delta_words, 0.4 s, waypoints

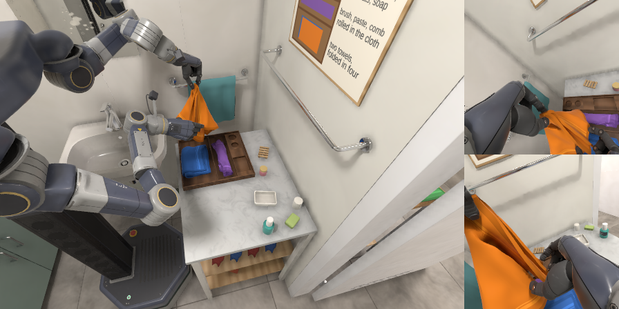R -156 578 692, 30 58 76, 93 0 -37, 28, tips 15 16 125, 15 77 125, 7 43 75, -10 40 66, -21 39 59. L -140 428 742, 5 100 5, -70 7 -71, 0, tips 13 -35 125, 18 -53 126, 7 -45 63, -10 -43 56, -22 -42 51. Base. Camera 850, -1 74 67, 100 1 0

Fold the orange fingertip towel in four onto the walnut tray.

R near 1t500500500i500501500m500500500r500500500l500500499 L right 0t503488496i501512495m500500500r500500500l501500501 B500500500
